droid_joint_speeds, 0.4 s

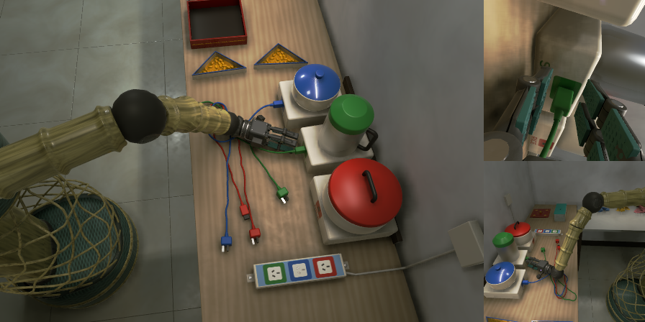R joints 96 -7 18 69 -136 -77 -121, 1009 -122 50, 82 -57 -9, 7 -6 100, 39. Torso joints 692. Camera 661 -609 1092, 14 41 -90, 95 -32 1

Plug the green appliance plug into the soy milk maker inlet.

[0.06, -0.06, 0.01, 0.12, 0.06, -0.08, 0.04, 0.41, 0.001]
